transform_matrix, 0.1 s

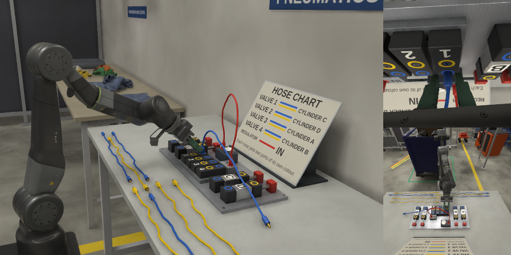R 610 56 76, 71 -2 -71, -2 100 -4, 24. Base. Camera 69 -1106 551, 39 87 -30, 92 -40 2
matrix: -0.708 -0.022 0.706 0.610 -0.046 0.999 -0.015 0.056 -0.705 -0.043 -0.708 0.076; gripper: 0.024
base: 0.000 0.000 0.000

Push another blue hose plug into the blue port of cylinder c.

matrix: -0.755 -0.097 0.648 0.587 -0.137 0.990 -0.012 0.048 -0.641 -0.098 -0.761 0.093
